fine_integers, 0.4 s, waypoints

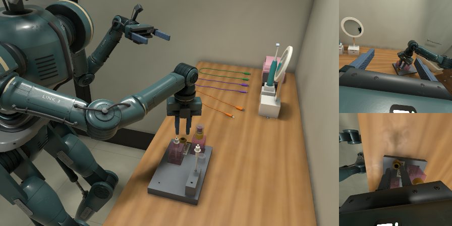R 505 72 82, 0 0 -100, 96 26 0, 25. L 351 312 313, 86 -51 -7, -50 -86 11, 110. Base. Camera 625 -741 662, -17 83 -53, 98 21 2
50495,7186,8167,-19034,-24944,28,2464,35106,31211,31273,19791,-4242,17881,11000,0,0,0

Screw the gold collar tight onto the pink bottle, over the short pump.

50668,7414,5374,-18985,-25043,-26,2464,35113,31215,31266,19792,-4242,17879,11000,-7,-18,-1
